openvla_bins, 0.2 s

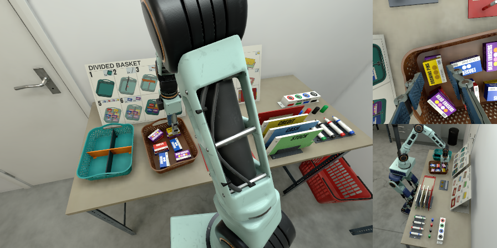R -63 9 725, 0 66 75, 39 69 -60, 49. Base. Camera 615, 0 -66 -75

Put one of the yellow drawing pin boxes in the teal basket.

128 135 136 128 128 128 91 128 128 128
